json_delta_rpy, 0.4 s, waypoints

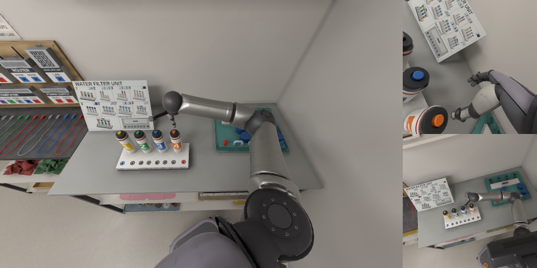R 574 -154 215, 2 -1 -100, 98 -20 2, 67, tips 12 -1 104, 20 79 105, 5 79 106, -8 34 56. Base. Head -31 52. Camera 116 -40 674, 53 -32 -78, -51 -86 0

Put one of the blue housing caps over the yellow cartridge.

{"arm": {"position": {"x": -43.6, "y": -149.6, "z": -28.9}, "rotation": {"roll": 0.4, "pitch": 0.6, "yaw": -23.8}, "thumb": {"thumb_x": 0.1, "thumb_y": 0.0, "thumb_z": 0.0}, "index": {"index_x": 0.0, "index_y": 0.2, "index_z": 0.0}, "middle": {"middle_x": 0.0, "middle_y": 0.2, "middle_z": 0.0}, "ring": {"ring_x": 0.0, "ring_y": 0.0, "ring_z": 0.1}}, "base": {"forward": 0.0, "left": -0.1, "turn_left": 0.0}}
